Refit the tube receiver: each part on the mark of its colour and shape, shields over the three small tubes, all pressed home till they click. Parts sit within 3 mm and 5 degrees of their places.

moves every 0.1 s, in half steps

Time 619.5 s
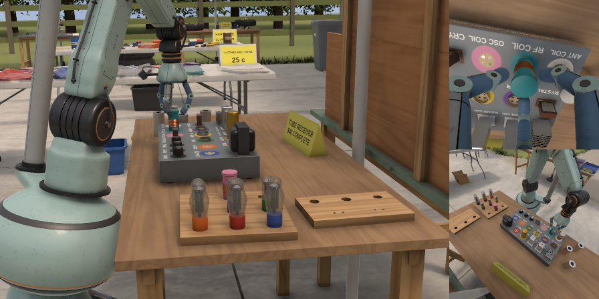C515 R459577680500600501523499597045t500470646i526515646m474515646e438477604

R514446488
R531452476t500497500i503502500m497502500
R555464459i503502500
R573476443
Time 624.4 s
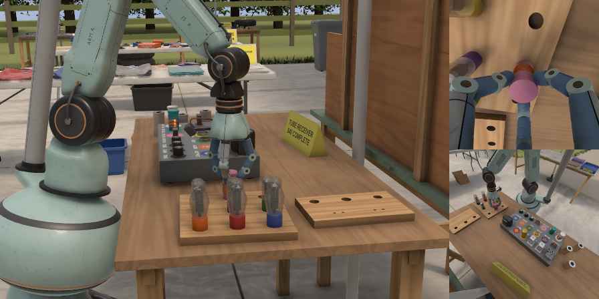C515 R502593554500600500523500597027t500478645i518510644m482510644e442473579

R500484500
R500462500
R503434503
R506414508
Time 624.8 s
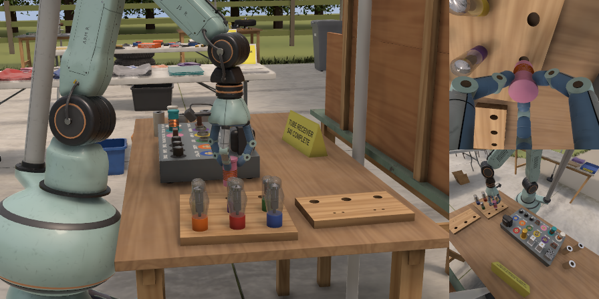C515 R502583554500600500523500597027t500478645i518510644m482510644e437472581

R510406520
R517406533
R525414548
R531430562
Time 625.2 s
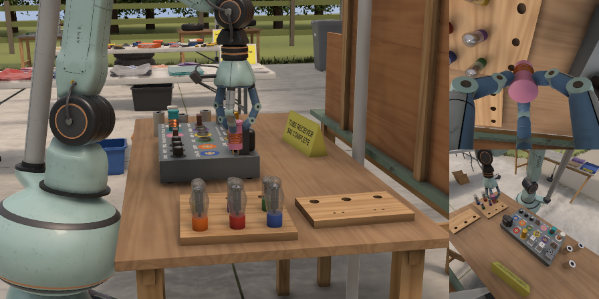C515 R506564562500600499523501597027t500478645i518510644m482510644e428470583

R536446579
R537460587
R535478593500498500500
R532490598
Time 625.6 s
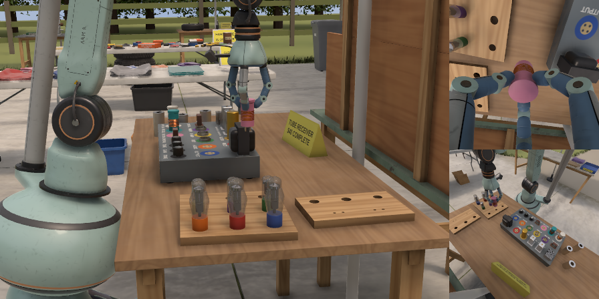C515 R514556582500600499522501598027t500478645i518510644m482510644e430470582

R526496603
R518500602
R509500604
R500500605502498501500
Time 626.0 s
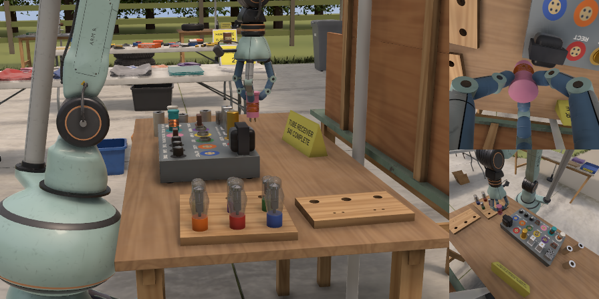C515 R517555604500600499522501598027t500478645i518510644m482510644e435471583

R490500604
R481500601
R467500597
R456500593
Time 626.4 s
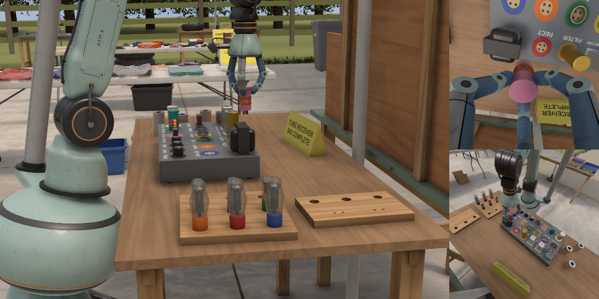C515 R512555626500600499521501598027t500478645i518510644m482510644e438472585

R446500586502498501500
R439498581
R430498574500498500500
R423500570
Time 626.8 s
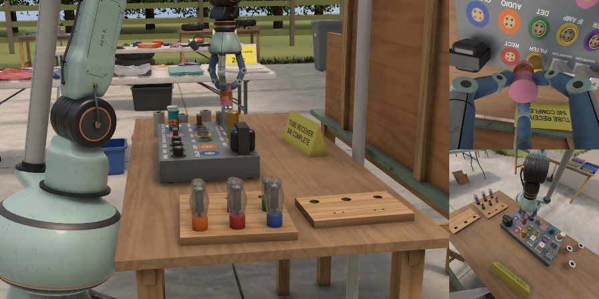C515 R498555644500600498520502598027t500478645i518510644m482510644e437472586

R419500564
R415502557
R413508550502498501500
R410516547
